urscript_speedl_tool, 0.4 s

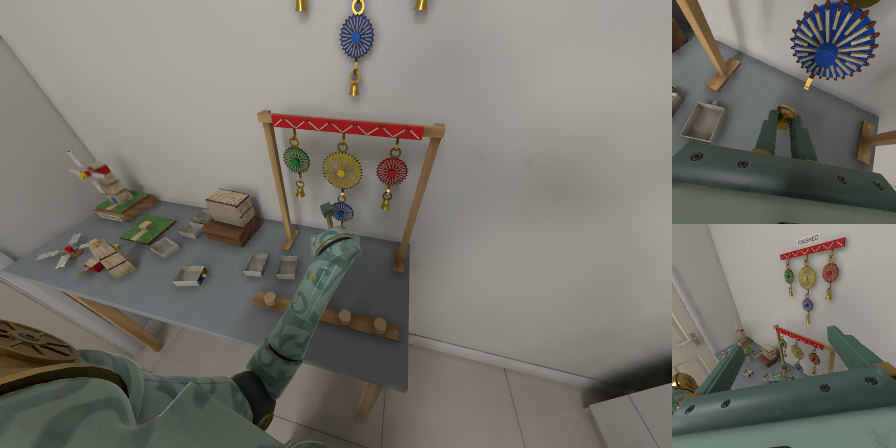R 213 -80 114, -54 8 84, 83 -9 55, 110. L -5 457 431, -3 68 73, 100 2 2, 17. Base. Head 24 42. Camera 584, 0 67 74, 100 0 0

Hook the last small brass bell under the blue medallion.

speedl(in_tool([0.000, 0.000, 0.000, 0.00, 0.00, 0.00]), a=5) # right
rq_move(0) # right
speedl(in_tool([0.013, 0.027, 0.006, 0.00, 0.00, 0.00]), a=5) # left
rq_move(226) # left
set_base([0.000, 0.000, 0.000])
set_head([0.00, 0.00])
